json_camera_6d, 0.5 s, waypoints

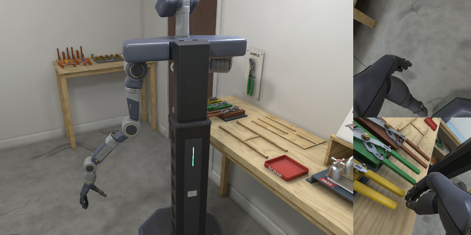R 72 -85 1928, 0 91 41, 48 36 -80, 0, tips 15 41 125, 24 52 126, 7 53 125, -10 40 66, -21 39 60. L -447 455 1706, 48 79 38, 88 -46 -14, 96, tips 15 12 123, 21 -106 124, 4 -106 125, -13 -107 122, -28 -104 102. Base. Camera 1612, 0 -91 -41
{"right": {"position": [0.072, -0.085, 1.928], "rotation": [0.879, -0.198, 0.433, 0.476, 0.364, -0.801], "gripper": 0.000, "thumb": [0.015, 0.041, 0.125], "index": [0.024, 0.052, 0.126], "middle": [0.007, 0.053, 0.125], "ring": [-0.010, 0.040, 0.066], "little": [-0.021, 0.039, 0.060]}, "left": {"position": [-0.447, 0.455, 1.706], "rotation": [-0.071, -0.401, 0.913, 0.876, -0.463, -0.136], "gripper": 0.096, "thumb": [0.015, 0.012, 0.123], "index": [0.021, -0.106, 0.124], "middle": [0.004, -0.106, 0.125], "ring": [-0.013, -0.107, 0.122], "little": [-0.028, -0.104, 0.102]}, "base": [0.000, 0.000, 0.000]}

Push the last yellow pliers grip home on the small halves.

{"right": {"position": [0.084, -0.088, 1.934], "rotation": [0.880, -0.198, 0.432, 0.476, 0.364, -0.801], "gripper": 0.000, "thumb": [0.016, 0.047, 0.123], "index": [0.024, 0.050, 0.124], "middle": [0.006, 0.050, 0.124], "ring": [-0.010, 0.040, 0.061], "little": [-0.020, 0.039, 0.055]}, "left": {"position": [-0.448, 0.455, 1.706], "rotation": [-0.071, -0.401, 0.913, 0.876, -0.464, -0.136], "gripper": 0.096, "thumb": [0.015, 0.012, 0.123], "index": [0.021, -0.106, 0.124], "middle": [0.004, -0.106, 0.125], "ring": [-0.013, -0.107, 0.122], "little": [-0.028, -0.104, 0.102]}, "base": [0.000, 0.000, 0.000]}
